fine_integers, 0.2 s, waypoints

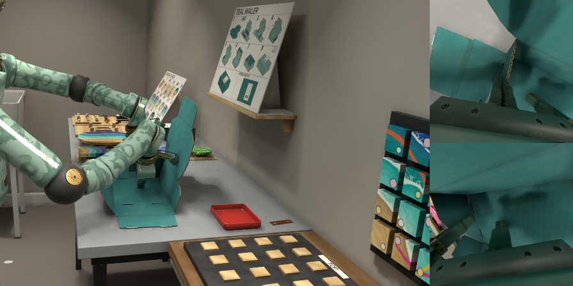R 521 19 16, 1 54 -84, 0 -84 -54, 0. L 537 102 33, 15 5 -99, 13 -99 -3, 3. Base. Camera 293 -1300 468, 32 92 -23, 95 -31 7
52105,1946,1640,-25683,42,-127,0,53715,10175,3310,-30827,-1923,-2361,328,0,0,0

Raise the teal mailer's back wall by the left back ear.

52238,1861,821,-25793,87,-84,0,53107,9771,1124,-31334,-2236,-833,312,11,24,-2
